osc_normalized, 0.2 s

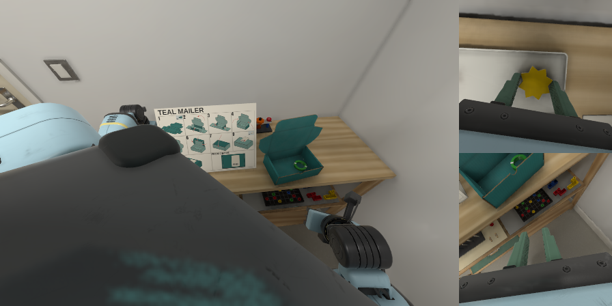R 429 -45 113, 56 23 -79, 39 -92 1, 24. L 327 784 26, 26 18 -95, 59 -81 1, 53. Base. Head 40 49. Camera 111 51 609, 50 43 -75, 65 -76 0

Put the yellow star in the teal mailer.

[0.000, 0.000, 0.000, 0.000, 0.000, 0.000, 0.56, -0.032, -0.041, 0.264, -0.003, -0.018, -0.040, 0.11, 0.000, 0.000, 0.000, 0.000, 0.000]
